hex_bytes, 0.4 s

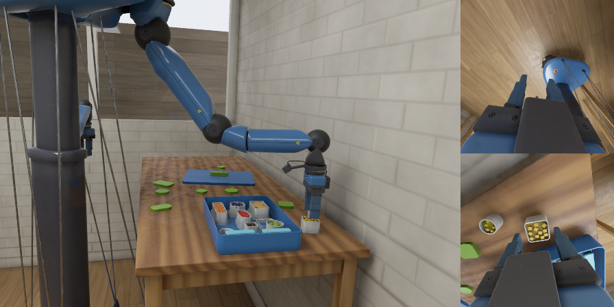R 275 366 1040, 0 100 0, -2 0 -100, 66. L -697 326 1639, 0 100 0, 90 0 -44, 42. Base. Camera 434, 1 18 98, 100 -4 0

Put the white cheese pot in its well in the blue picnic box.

8047F48188008008004B98008008008008008008CB800800800
